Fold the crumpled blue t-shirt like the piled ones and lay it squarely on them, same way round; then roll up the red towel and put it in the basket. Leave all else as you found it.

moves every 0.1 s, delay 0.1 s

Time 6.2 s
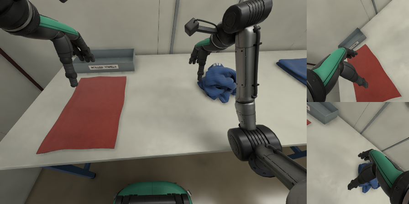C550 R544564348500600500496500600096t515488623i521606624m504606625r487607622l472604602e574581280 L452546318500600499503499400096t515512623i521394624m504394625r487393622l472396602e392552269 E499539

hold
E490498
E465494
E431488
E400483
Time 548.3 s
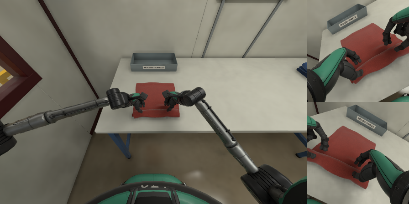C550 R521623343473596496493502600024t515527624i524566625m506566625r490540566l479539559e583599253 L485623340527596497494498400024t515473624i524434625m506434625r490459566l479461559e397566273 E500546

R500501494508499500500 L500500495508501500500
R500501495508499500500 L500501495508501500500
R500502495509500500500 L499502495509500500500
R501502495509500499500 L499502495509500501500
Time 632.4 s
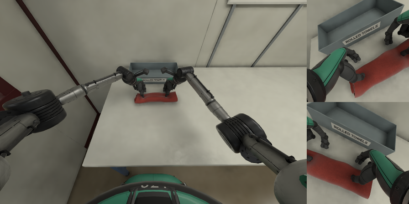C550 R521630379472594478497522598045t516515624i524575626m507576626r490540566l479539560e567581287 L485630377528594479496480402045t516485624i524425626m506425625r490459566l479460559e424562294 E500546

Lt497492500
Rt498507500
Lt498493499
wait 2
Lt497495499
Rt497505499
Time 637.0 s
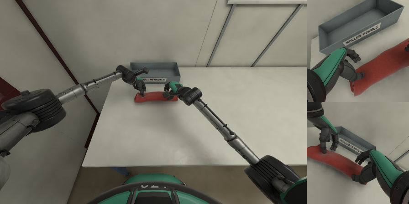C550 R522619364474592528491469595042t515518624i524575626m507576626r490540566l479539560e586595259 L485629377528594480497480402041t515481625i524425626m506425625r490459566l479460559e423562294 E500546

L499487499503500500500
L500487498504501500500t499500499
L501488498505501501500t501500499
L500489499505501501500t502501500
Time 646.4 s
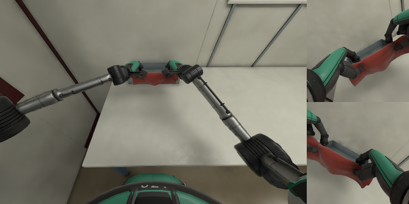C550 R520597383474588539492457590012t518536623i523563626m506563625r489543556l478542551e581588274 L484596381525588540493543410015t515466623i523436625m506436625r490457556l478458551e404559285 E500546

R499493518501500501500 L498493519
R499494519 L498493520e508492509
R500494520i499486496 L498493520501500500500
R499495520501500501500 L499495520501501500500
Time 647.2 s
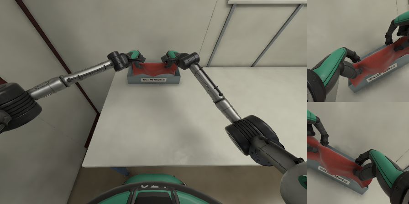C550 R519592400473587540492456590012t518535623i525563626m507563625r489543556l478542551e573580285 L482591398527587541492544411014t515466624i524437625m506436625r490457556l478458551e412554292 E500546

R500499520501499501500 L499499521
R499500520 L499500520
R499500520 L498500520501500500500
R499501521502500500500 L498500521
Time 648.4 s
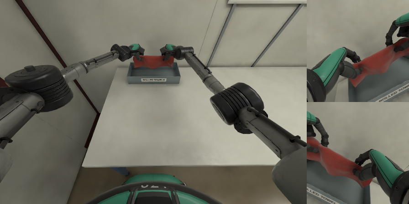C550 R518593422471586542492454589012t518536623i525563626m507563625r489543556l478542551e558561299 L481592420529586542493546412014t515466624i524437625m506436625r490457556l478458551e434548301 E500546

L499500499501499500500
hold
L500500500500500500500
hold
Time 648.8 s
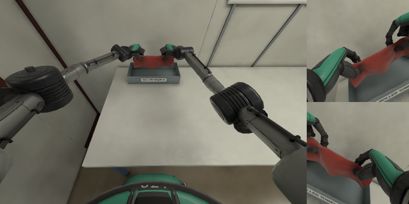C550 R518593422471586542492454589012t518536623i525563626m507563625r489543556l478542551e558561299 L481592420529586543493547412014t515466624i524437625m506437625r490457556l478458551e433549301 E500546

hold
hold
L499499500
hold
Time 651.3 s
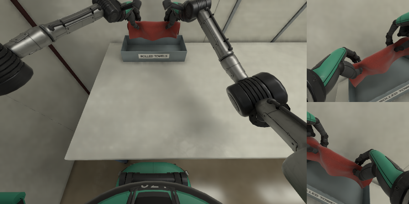C557 R518562410471586542492454588012t518536623i525563626m507563625r489543556l478542551e567558294 L481561408529586543493546412014t515466624i524437625m506437625r490457556l478458551e419535294 E500546

Re504519508 L500499500e493514505
Re503516508 Le494513505
R500499500t499519493e502513507 L500499499e495511504
R500500500e501511506 L500500499e496510503
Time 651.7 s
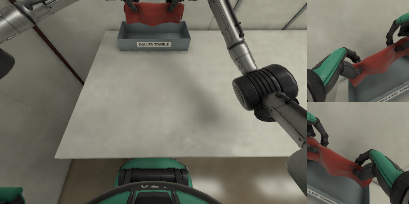C560 R518552405471586542492454588012t518536623i525563626m507563625r489543556l478542551e569555293 L481551403529586543493546412014t515466624i524437625m506437625r490457556l478458551e417530291 E500546

Re501509505 Le497508503
R500501499 L500501500
Ri497486495 L500501500
hold
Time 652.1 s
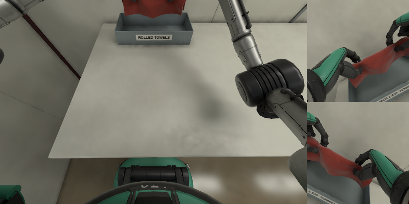C561 R518547403471586542492454588012t518536623i525563626m507563625r489543556l478542551e569555293 L481547401529586543493546412014t515466624i524437625m506437625r490457556l478458551e415529290 E500546

hold
hold
hold
hold
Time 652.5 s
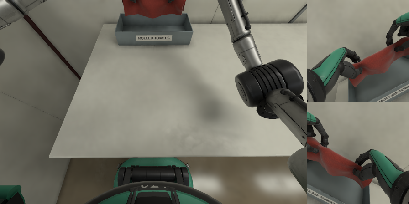C561 R518548403471586542492454588012t518536623i524563626m507563625r489543556l478542551e569555293 L481547401529586543493546412014t515466624i524437625m506437625r490457556l478458551e416529291 E500546

hold
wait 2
R500501502 L500501501501500500500
R500503504501500500500 L500503504
R500505507502500500500 L500505507502500500500
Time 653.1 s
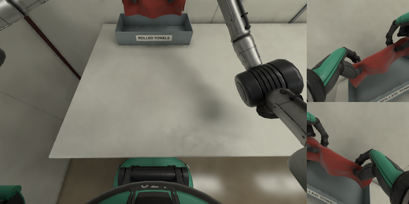C561 R518548404471586542492454588012t518536623i524563626m507563625r489543556l478542551e569555293 L481547402529585543493547412014t515466624i524437625m506437625r490457556l478458551e416530291 E500546

R500506509503500501500 L500507509503500499500
R500507510503500501500 L500508510503500499500
R500508511503500500500 L500509511503500499500
R500508511504500500500 L501508511503500500500
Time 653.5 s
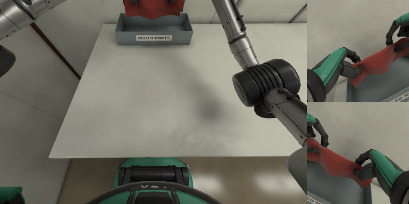C561 R518551408470584545492451587012t518536623i524563626m507563625r489543556l478542551e568555293 L481551406530584546493550414014t515466624i524437625m506437625r490457556l478458551e418532292 E500546

R500508511504500501500 L501509511503500500500
R500508511504500501500 L501509511504500500500
R500508511504500501500 L500509512504500499500
R500509510503500500500 L500509511503500499500
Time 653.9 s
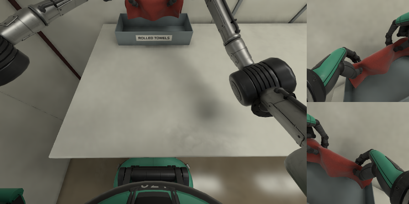C561 R518554413469581549492446584012t518536623i524563626m507563625r489543556l478542551e565554294 L482554411530581550493554416014t515466624i524437625m506437625r490457556l478458551e422534293 E500546

R500511509503500500500 L500511509503500500500
R499512507504500500500 L501513507504500500500
R500514506504500500500 L500513506504500500500
R500514506503500501500e498506500 L500513505503500499500
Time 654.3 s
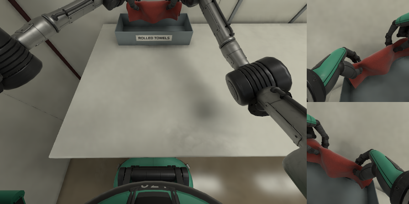C561 R518559417469579553492442581012t518536623i524563626m507563625r489543556l478542551e563554294 L482559415530579554493558419014t515466624i524437625m506437625r490457556l478458551e426537294 E500546

R500513506503500501500 L500514505503500499500
R500513506504500500500 L499515506503500500500
R500512505504500500500 L500512506504500500500
R500514504503500500500 L500513505504500500500
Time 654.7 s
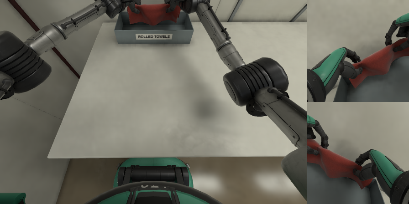C561 R518564419469576557493438578012t518536623i524563626m507563625r489543556l478542551e562555294 L482564417531576557493561421014t515466624i524437625m506437625r490457556l478458551e428541294 E500546

R500514504503500500500 L500514504503500500500
R500514503 L500514503
R500514501 L500515501
R500513498 L500512499
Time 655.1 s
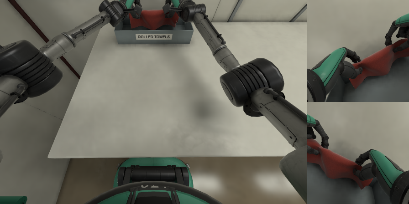C561 R518571421469575559493436577012t518536623i524563626m507563625r489543556l478542551e560555294 L482571419531575559493564423014t515466623i524437625m506437625r490457556l478458551e432545294 E500546

R500511495499500500500 L500510496499500500500
R500508493497500500500 L500508493497500500500
R500505491495500500500 L500505491495500500500
R500505490495500500500 L500504491495500500500
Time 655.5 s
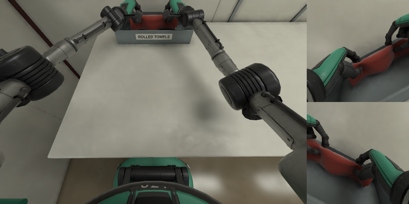C561 R518575419469576556493439579012t518536623i524563626m507563625r489543556l478542551e560558293 L482575417531576557494561421014t515466624i524437625m506437625r490457556l478458551e431548294 E500546

R501504491495500499500 L500504491495500501500
R500504492495500499500 L500504492495500501500e492493500
R500504493495500499500 L500504492495499501500
R500504493495500499500 L500504492494499501500
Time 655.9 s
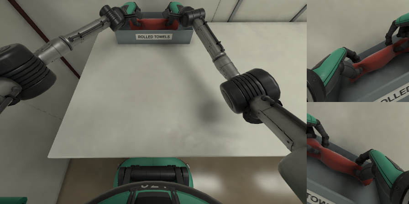C561 R518578415470581550492445583012t518536623i524562626m507562625r489543556l478542551e562561291 L481577413530581551493555417014t515466624i524437625m506437625r490457556l478458551e428546293 E500546

R500503493495501499500 L500504493494500501500
R500504493495501499500 L500504493495500501500
R500504493495500498500 L500505493495500502500t502479492
R500505494494500498500 L500505494494500502500
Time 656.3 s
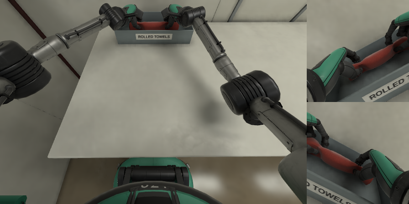C561 R518580412472585544492452587012t517535624i524562626m507562625r489543556l478542551e563562291 L482580410528585545493548413014t515466624i523438624m506437625r490457556l478458551e426544293 E500546

R500505494494500499500 L501504494494500501500
R500504495495500499500 L501504495495500501500
R500504496496500499500t500521492 L500504496496500501500
R500503497497500499500 L500503497497499501500
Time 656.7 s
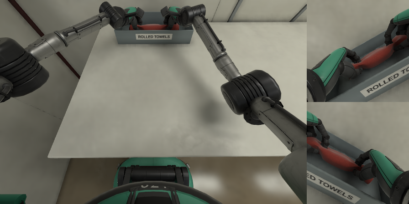C561 R518581410473589538491459591012t517534624i524561626m507562624r489543556l478542551e563562291 L482582408527588538492542409013t515466624i523438624m506437625r490457556l478458551e426543293 E500546

R500503497 L500502497497499501500
R500502498498500500500
hold
R500502500
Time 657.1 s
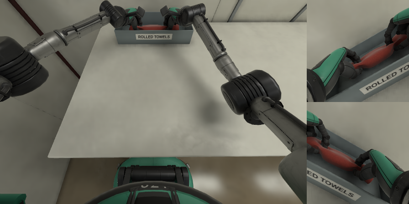C561 R518582409474590536491461592012t517534624i524561626m507562624r489543556l478542551e563562291 L482582407525590536493539408013t515466624i523438624m506437624r490457556l478458551e426542293 E500546

hold
Rt501521492m499490497 L500501500t502479492m499510496
R500503501499501499500t500511496i499495498m499497499r500499502l500499501 Lt501489496i499503499m500503498r500501502l500501501
R500503501498501499500t498493500i500509500m499509501r500499503l501499502 L500502501498500500500t500506500i500491501m500491501r500502506l501501503
Rt498481500i500518500m499518501r500498508l501498507 L500501501t500518501i500483501m500484501l501503506
R500503501497500500500t498480500i500518500m500518501r500499505 L501500501498500500500t500520501i500483501m500484501l501502507
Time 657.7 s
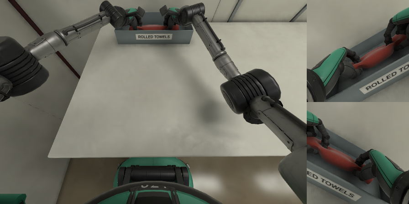C561 R518582409475590535492462592017t516532624i523564625m507564624r490542557l478541552e563561292 L482583407525590535493538408019t515468624i523435625m506434624r490459558l478459552e426542294 E500546

R500502501497500500500t499483499i500514499m500514500 L500499500497500500500t500518500i500487500m500488500r500500502
R500499500498500500500t500494500i500509499m500509500r500500502l500499502 L500499500497500500500t500506500i500495500m500493500r500500502
R500499499498500499500i500502500l500500501 L500499500498500500500i501500500r500500502l500500501
R499499500497500499500t500502501i500497501r500500502l500500501 L500498500498500500500t500498500i500502500m500501500r500500502
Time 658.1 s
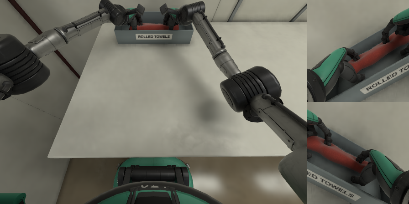C561 R518583409475591532492465593057t515511624i523583625m506583625r490541563l478539558e562560292 L482583407525591532493535406057t515489625i523417625m506417625r490459563l479461559e427542294 E500546

R499499500497500500500m500500501r500500502 L500498500498500500500i500502500m500503500r500500502
R499499500498500500500t500501500i500497500m500499501 L500499500498500501500m500503500
R500500500498500500500m500498501r500499501 L500500500497500501500m500502500
R500500500497500500500i500498500m500498500 L501499500497500500500
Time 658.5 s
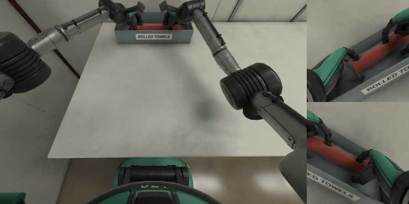C561 R518583408475593529492468595055t515513625i523581626m506584625r490541566l478539559e561558293 L482582407525592529492532405053t515487625i524419626m506418625r490459565l479461559e428541294 E500546

R500499500497500500500m500498500 L500499500498500500500m500501500
Rm500497500 L500499500498500500500m500501500
R500499499499500500500 L500498500
R500497499m500497500 L500497500m500501500
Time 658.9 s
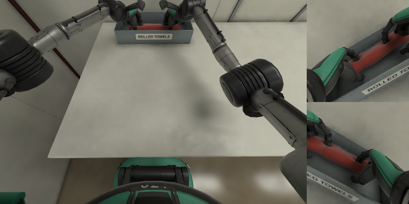C561 R518582408476594526492472596053t515513624i524580626m506583626r490540566l478539559e560556294 L482582407525593526492528404053t515487625i524419626m506419625r490459565l479461559e430540295 E500546

R500495500 L500495499
R500493500m499497500 L500493499
R500491500499499500500i500501500 L500491500499500500500
R500490500498499500500 L500490500498500500500
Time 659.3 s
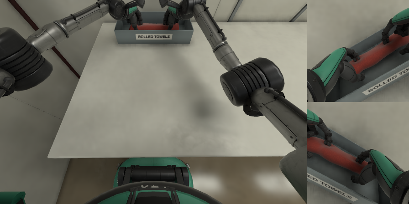C561 R518581408476594525492472596052t515513624i523579626m506581626r490540566l478539559e560555294 L482580406525594525492528404052t515487625i524420626m506420625r490459565l479461559e430539295 E500546

R500489500497500500500m501500500 L501489500498500500500
R500489499m501501500 L500489500498500501500
R499486500498500500500 L500487500498500501500
R500486500497500499500 L500485500497500500500
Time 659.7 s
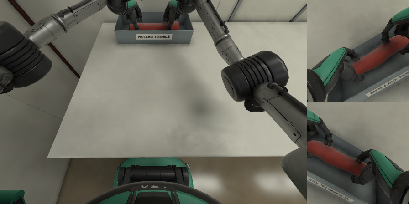C561 R518576408475594522491475596051t515513624i524580626m506579626r490540566l478539559e559551295 L482576407525594522492525403052t515487625i524420626m506420625r490459565l479461559e431537295 E500546

R500484500 L500484500
R500484500498500500500 L500484500498500500500
R500483500497500500500 L500483500497500501500
R499482500 L500482500e507486502
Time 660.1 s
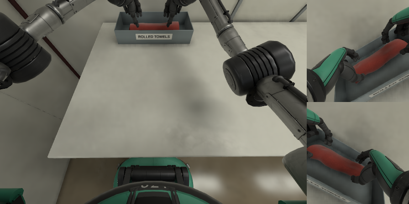C561 R518570408476595519491479597052t515513624i524580626m506580626r490540566l478539559e557546297 L482570407525595519492522403052t515487625i524420626m506420625r490459565l479461559e433534296 E500546

R500482500498500500500 L500483499498500500500e505487501
R500483499498500500500 L500483500498500500500
R500485499 L500486500
R500488500 L500487500
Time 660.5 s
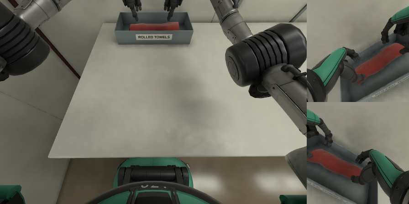C561 R518563408476596515491482598052t515513624i524580626m506580626r490540566l478539559e555539298 L482563407524596516492518402052t515487625i524420626m506420625r490459565l479461559e436529297 E500546

R500491500 L500491499
R499494500 L500494499
L500496500
R500498500
